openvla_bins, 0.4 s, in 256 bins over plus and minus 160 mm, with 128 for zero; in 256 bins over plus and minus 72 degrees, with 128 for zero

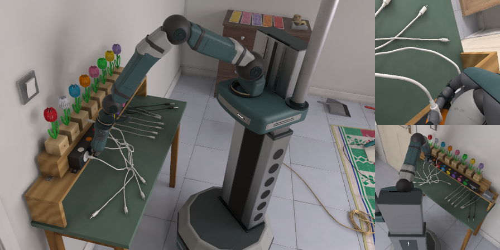R -376 91 1318, -45 30 84, -17 90 -41, 0, tips 20 35 106, 19 55 108, 7 44 63. Base. Camera 1040, 7 -80 -59

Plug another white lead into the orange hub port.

130 128 128 128 128 129 0 129 132 123 129 126 125 128 129 127 128 128 128
